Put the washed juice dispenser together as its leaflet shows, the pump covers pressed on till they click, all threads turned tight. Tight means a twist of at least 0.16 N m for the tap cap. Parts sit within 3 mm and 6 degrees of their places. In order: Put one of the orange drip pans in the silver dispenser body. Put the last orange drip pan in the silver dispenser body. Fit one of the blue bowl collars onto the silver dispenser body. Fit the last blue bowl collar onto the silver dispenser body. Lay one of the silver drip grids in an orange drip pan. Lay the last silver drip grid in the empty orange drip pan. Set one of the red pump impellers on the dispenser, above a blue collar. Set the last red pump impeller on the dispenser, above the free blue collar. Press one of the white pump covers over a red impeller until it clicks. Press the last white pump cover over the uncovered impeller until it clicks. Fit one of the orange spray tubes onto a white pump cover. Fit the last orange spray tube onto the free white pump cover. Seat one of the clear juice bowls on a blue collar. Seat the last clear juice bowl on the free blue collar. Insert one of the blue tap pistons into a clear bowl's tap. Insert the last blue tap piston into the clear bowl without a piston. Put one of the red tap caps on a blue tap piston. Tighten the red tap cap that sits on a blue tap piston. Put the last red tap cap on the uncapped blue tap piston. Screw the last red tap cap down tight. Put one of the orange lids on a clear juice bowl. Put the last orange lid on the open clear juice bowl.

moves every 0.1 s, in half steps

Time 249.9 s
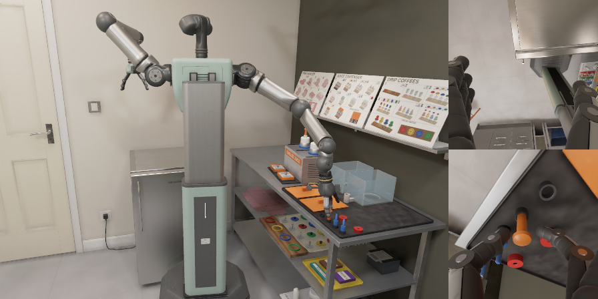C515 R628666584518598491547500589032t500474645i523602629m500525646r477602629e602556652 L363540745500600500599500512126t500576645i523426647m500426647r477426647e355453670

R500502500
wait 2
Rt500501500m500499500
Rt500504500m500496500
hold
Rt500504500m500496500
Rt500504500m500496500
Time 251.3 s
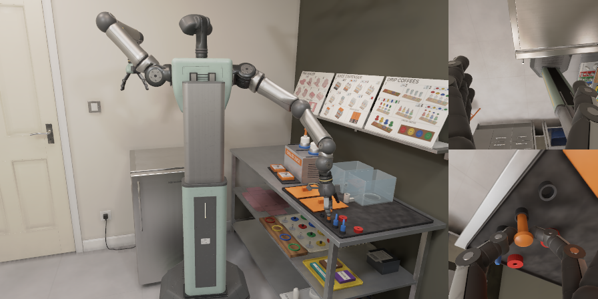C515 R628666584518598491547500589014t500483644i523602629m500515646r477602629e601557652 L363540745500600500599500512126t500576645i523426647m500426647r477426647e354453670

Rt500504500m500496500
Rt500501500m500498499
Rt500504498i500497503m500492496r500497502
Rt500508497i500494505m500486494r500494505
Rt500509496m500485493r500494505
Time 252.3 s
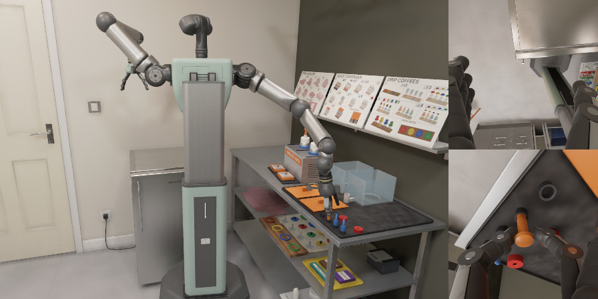C515 R629666584518598491547500589008t500486644i523590639m500512646r477590639e601557652 L363540745500600500599500512126t500576645i523426647m500426647r477426647e354453670

R497496500i500495503r500493504
R497484500500498500500i500494504r500493504
R500468503500496500500i500494503r500493504
R498454514500490500500e521482527
R495446529500484500500e527478540
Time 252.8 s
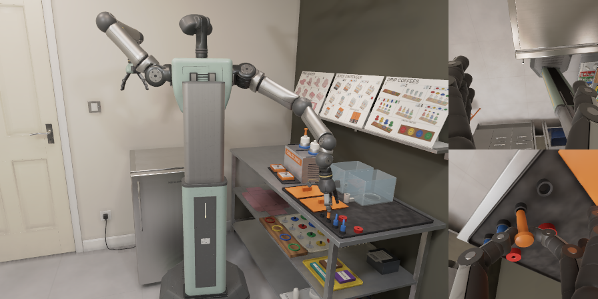C515 R628660585519598491543500590008t500486644i523583643m500512646r477581644e604554656 L363540744500600500599500512126t500576645i523426647m500426647r477426647e355453670

R494442548500476500500i500497501r500498501
R496436562502466499500i500496502
R499440570503464500500
R500444574503462500500e530444548
R503448577501462502500
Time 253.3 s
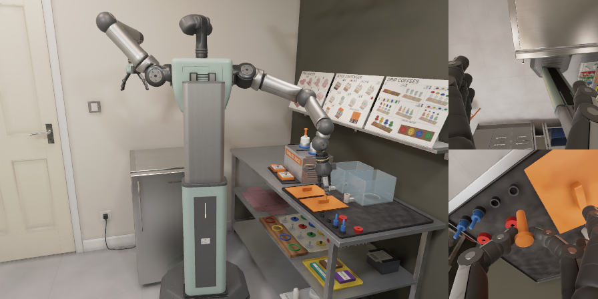C515 R627645602521598497515499599008t500486644i523579645m500512646r477579645e613542669 L363540745500600500599500512126t500576645i523426647m500426647r477426647e355453670

R507450579501462502500
R508456581504464502500
R509458582504462502500
R512460583503462500500
R513464584501462502500
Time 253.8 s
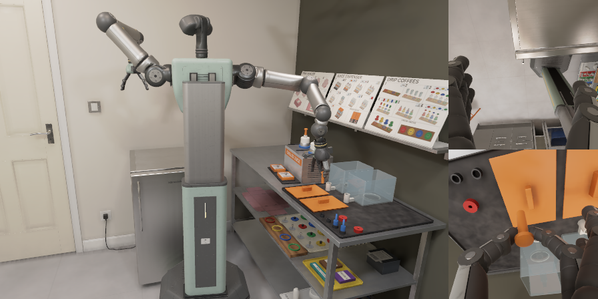C515 R629633622520598505482498598008t500486644i523578645m500512646r477579645e617527683 L363540745500600500599500512126t500576645i523426647m500426647r477426647e355453670

R513468581501464502500
R514468586503464500500
R515468583501464502500
R515468583501464502500
R516468584501462502500
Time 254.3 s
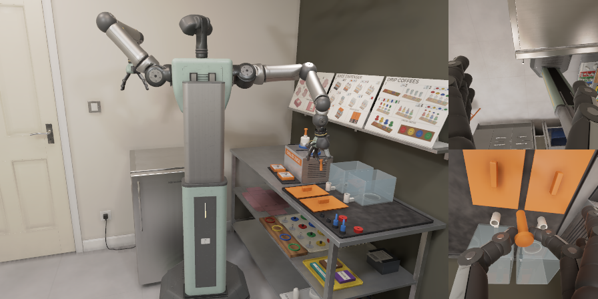C515 R634624648516598513447497585008t500486644i523578645m500512646r477579645e617509696 L363540745500600500599500512126t500576645i523426647m500426647r477426647e355453670

R516468584501462502500
R515468583501464502500
R515468583502464503500
R516468584502462503500
R516468584501462502500
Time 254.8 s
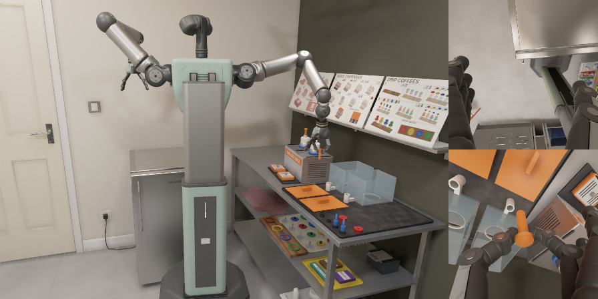C515 R638616669509598518423496564008t500486644i523578645m500512646r477579645e612494707 L363540745500600500599500512126t500576645i523426647m500426647r477426647e355453670

R516468584501464502500
R516468584501464502500
R515470580501464502500
R515468583501462502500
R515468583500462500500e473478537
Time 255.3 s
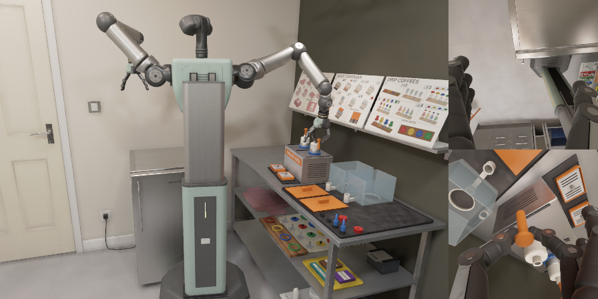C515 R642607695500598520405494530008t500486644i523578645m500512646r477579645e604483716 L363540745500600500599500512126t500576645i523426647m500426647r477426647e355453669

R516470582500464500500e474482538
R515472583501464502500e478486530
R516472584501464502500
R514476578501466502500
R511480568500470500500
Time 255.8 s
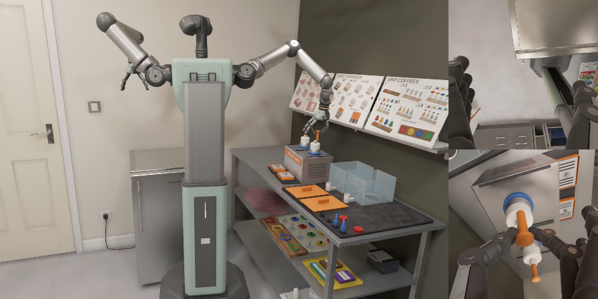C515 R647600718493598519400493496008t500486644i523578645m500512646r477579645e599479724 L363540745500600500599500512126t500576645i523426647m500426647r477426647e355453669

R505488552500478500500
R500496533500486500500
R501498514
R500498503
hold
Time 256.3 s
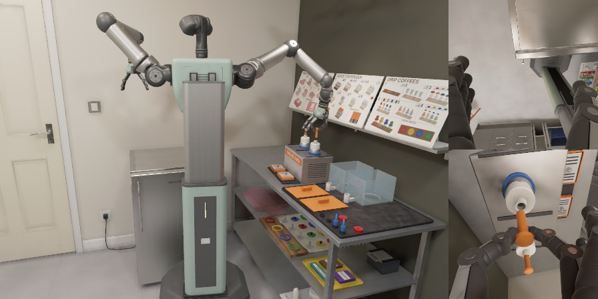C515 R648599727490598518401493484008t500486644i523578645m500512646r477579645e597479726 L363540745500600500599500512126t500576645i523426647m500426647r477426647e355453669

hold
hold
R499498498500498500500
R498502497501498502500
R496510495502500503500
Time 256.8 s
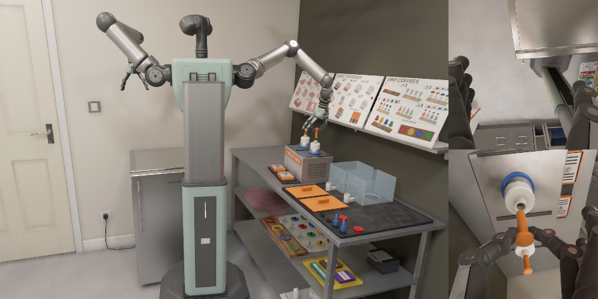C515 R647599727489598518402492483008t500486644i523578645m500512646r477579645e598479726 L363540745500600500599500512126t500576645i523426647m500426647r477426647e355453669

R498514494
R499514496e507514502
R498510497e504512505
hold
hold
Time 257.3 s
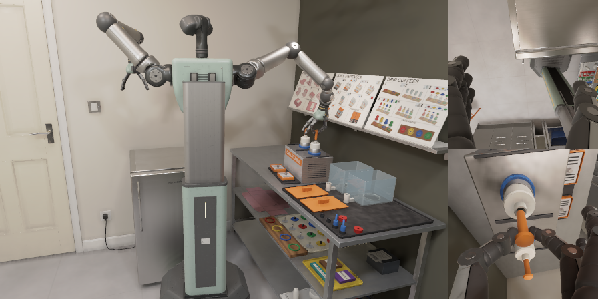C515 R647602727489598519402492484008t500486644i523578645m500512646r477579645e599482725 L364540745500600500599500512126t500576645i523426647m500426647r477426647e355453669

hold
hold
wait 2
R498496494
hold
hold
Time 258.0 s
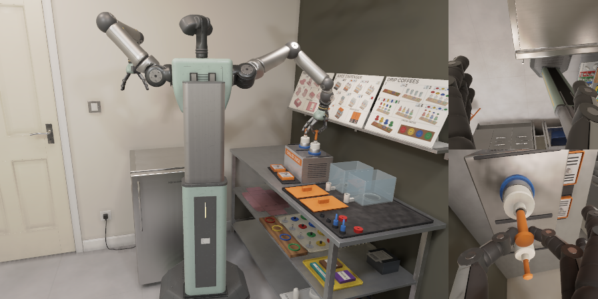C515 R647602726489598518402492484008t500486644i523578645m500512646r477579645e599482725 L363540745500600500599500512126t500576645i523426647m500426647r477426647e355453669

hold
R499500498
R498506501503500500500
R498508501
R499508498
R498510497
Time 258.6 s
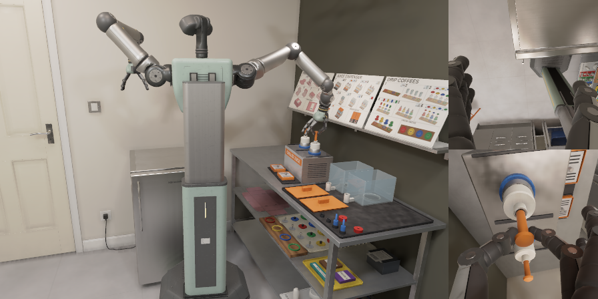C515 R647604727489597520402492484008t500486644i523578645m500512646r477579645e600483725 L363540745500600500599500512126t500576645i523426647m500426647r477426647e355453669

R498510497
R498508497
R499508498
R499510498
R499510498
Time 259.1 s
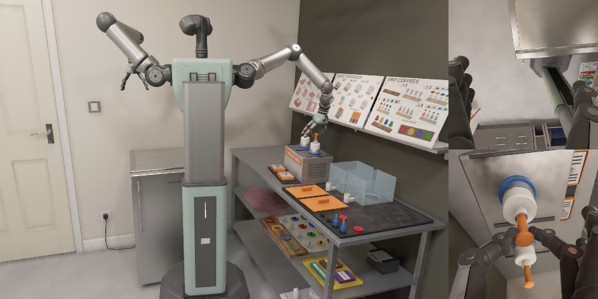C515 R647608727489597520402492484008t500486644i523578645m500512646r477579645e601485724 L363540745500600500599500512126t500576645i523426647m500426647r477426647e355453669

hold
R499500496
hold
hold
Rt500507497i500499500m500488495r500499500
Rt500503499m500495498
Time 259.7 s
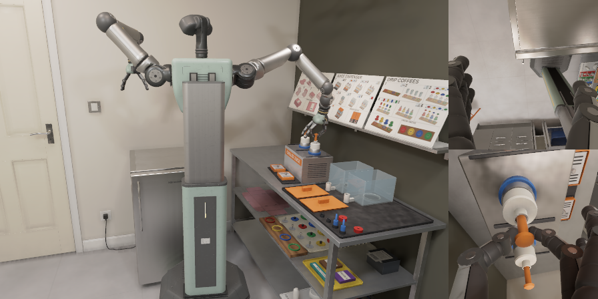C515 R647608727489597520402492484008t500486644i523578645m500512646r477578645e601485724 L363540745500600500599500512126t500576645i523426647m500426647r477426647e355453669

Rt500499500i500501500m500500501r500501500
Ri500501500m500501500r500501500
Rt500499500
Rt500499500m500501499
R499498498t500497500m500502500
Rt500493500i500505497m500507500r500505497
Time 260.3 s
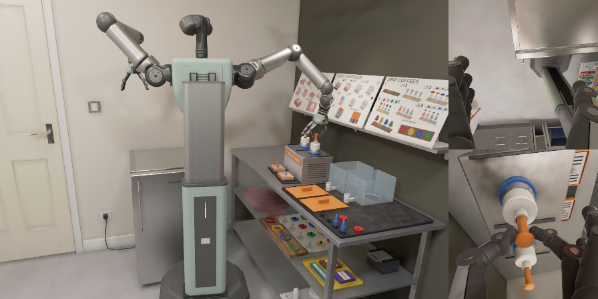C515 R647608727489597520402492484013t500484644i523579645m500515646r477580645e602485724 L363540745500600500599500512126t500576645i523426647m500426647r477426647e355453669

Rt500490500i500513492m500510500r500512493
Rt500491501i500514492r500514492
Rt500494501i500516490m500505501r500513491
Ri500513491r500511492
Ri500509493r500508493
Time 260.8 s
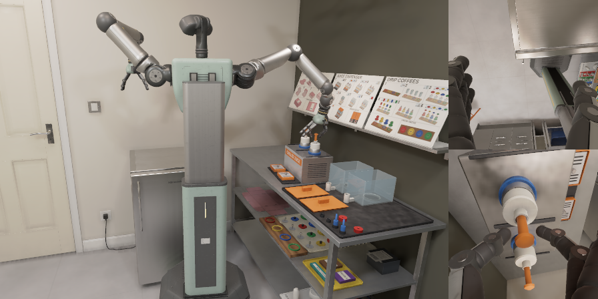C515 R647608727489597520402492484032t500475645i523597634m500524647r477595636e601485724 L363540745500600500599500512126t500576645i523426647m500426647r477426647e355453669

Rr500509493
Ri500503497
Rr500504496
hold
Ri500503497
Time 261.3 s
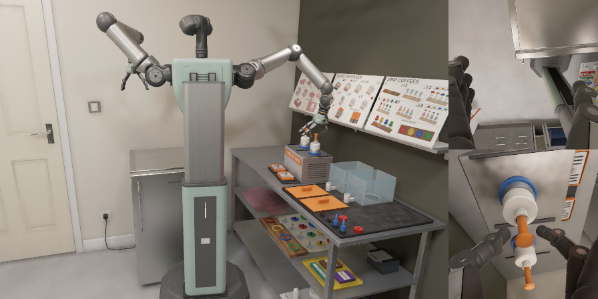C515 R647608727489597520402492484032t500474645i523600631m500524647r477602630e601485724 L363540745500600500599500512126t500576645i523426647m500426647r477426647e355453669

R498490497
R498480497
R499474498
R498470497
R498470497e491488507
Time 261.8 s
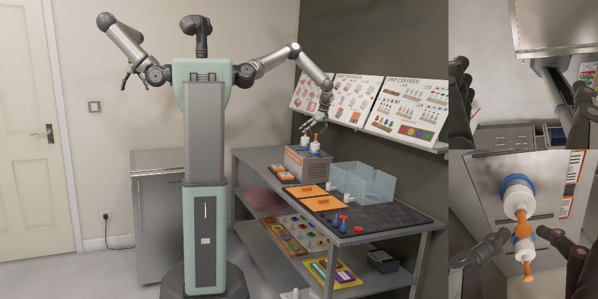C515 R647603727489597520402492484032t500474645i523600631m500524647r477602629e600482724 L363540745500600500599500512126t500576645i523426647m500426647r477426647e355453669

R498476497
R499486498
R499494498
hold
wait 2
Rt500494502i500500499m500505501r500497502
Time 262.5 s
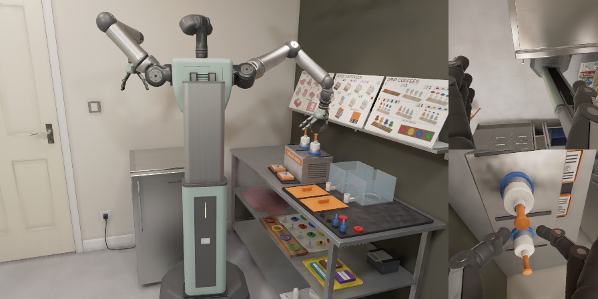C515 R647600727489597520402492484032t500474645i523600631m500524647r477602629e599481725 L363540745500600500599500512126t500576645i523426647m500426647r477426647e354453669

Rt500480505i500493506m500519504r500489509
Rt500464504i500483511m500534503r500480514
Rt500458500i500477513m500538500r500476515
Rt500464495i500481509m500533496r500480511
Rt500478495m500521496
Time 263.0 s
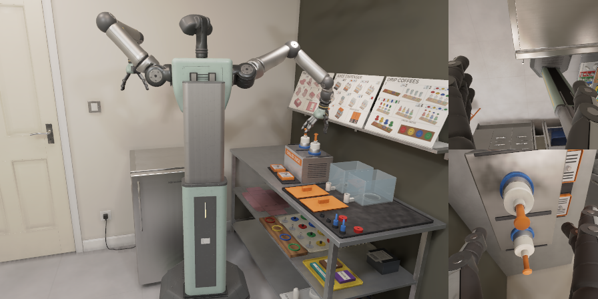C515 R647600727489597520402492484110t500436649i523577647m500563650r477579644e599481725 L363540745500600500599500512126t500576645i523426647m500426647r477426647e354453669

Rt500488496m500511497
Rt500495498i500501499
Rt500498499i500500499m500500499r500498500
R500506484500500497500t500503499i500496500m500496500r500495500
R502516468499498493500t500507500i500492500m500492500r500492500
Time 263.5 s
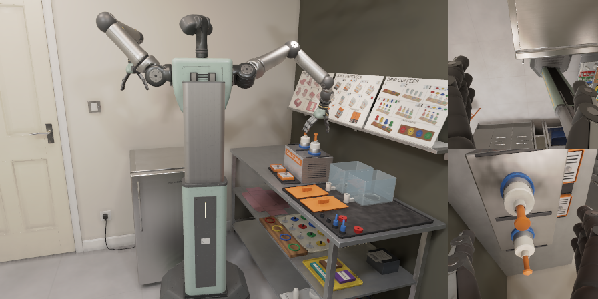C515 R647600727489597520402492483126t500426645i523573647m500573647r477573647e599481725 L363540745500600500599500512126t500576645i523426647m500426647r477426647e354453669

R510532449497496487500t500510500i500490500m500490500r500490500
R521546433495494484500t500510500i500489500m500489500r500489500
R527556425492494481500t500509500i500489500m500490500r500489500
R533560425494494479500t500507500i500489500m500489500r500489500
R534562424494494479500t500506500i500489500m500489500r500489500
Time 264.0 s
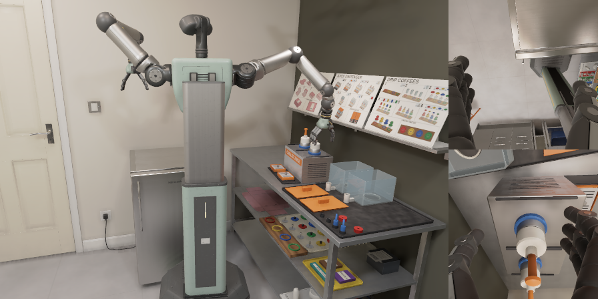C515 R654614709503599515403506478100t500439646i523557647m500557647r477556647e604489723 L363540745500600500599500512126t500576645i523426647m500426647r477426647e354453669

R533562425493494478500t500506499i500488500m500489500r500489500e528540468
R531560427493494478500t500507499i500488500m500489500r500489500
R530560428492494481500t500508499i500488500m500489500r500489500
R529556431492496483500t500509500i500488500m500489500r500489500
R527550438494498487500t500509500i500488500m500488500r500488500
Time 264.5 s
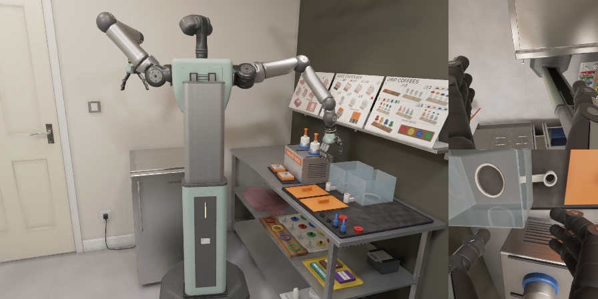C515 R663630691519598509406521472077t500447645i523541647m500542647r477542647e612502713 L363540745500600500599500512126t500576645i523426647m500426647r477426647e355453669

R521536453498498491500t500510500i500488500m500488500r500488500
R512524467t500510500i500488500m500488500r500488500
R506512482499500498500t500510500i500488500m500488500r500488500
Rt500510500i500495500m500493500r500493500
Rt500511500i500495500m500494500r500494500
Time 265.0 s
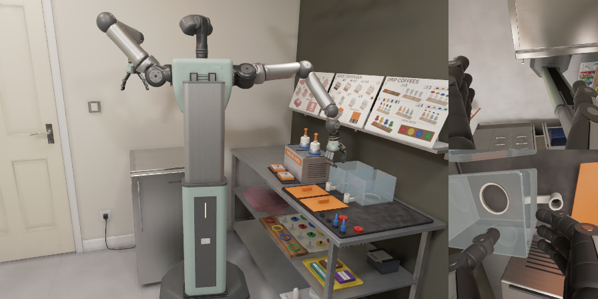C515 R668638682524597507408525471046t500461645i523524647m500524647r477524647e615508707 L364540745500600500599500512126t500576645i523426647m500426647r477426647e355453670

Rt500512500i500496500m500496500r500496500
Rt500512500
Rt500506500i500499500
Rt500504499i500497499m500497499r500497499
Rt500502500i500499500m500499500r500499500
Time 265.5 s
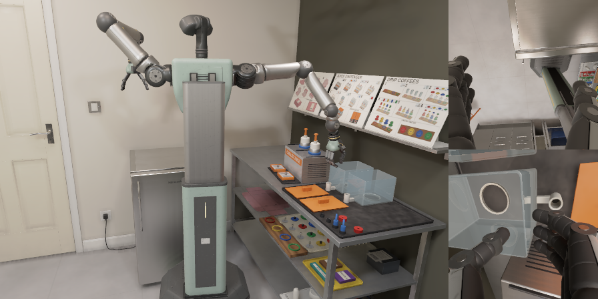C515 R667637682524597507408525471029t500473645i523520646m500520647r477520647e615508707 L364540745500600500599500512126t500576645i523426647m500426647r477426647e355453669

R498498497t500505500i500499500
Rt500504499i500499500m500499500r500499500
Rt500501500i500501500m500501500r500501500
Rt500501500m500500499r500500499
Rt500501500m500501500r500501500
Rt500502500
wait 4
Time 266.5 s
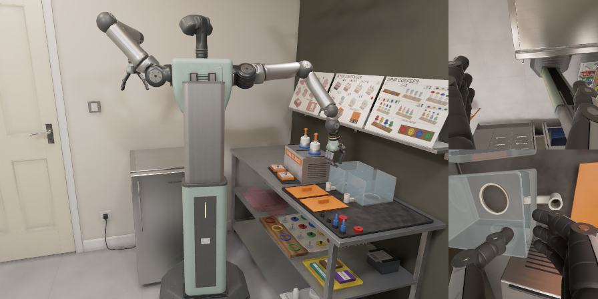C515 R667637682524597507408525471024t500478645i523520647m500520647r477520647e615508707 L363540745500600500599500512126t500576645i523426647m500426647r477426647e355453670

hold
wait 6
R502512496
R503528495
R501540494
R500544497
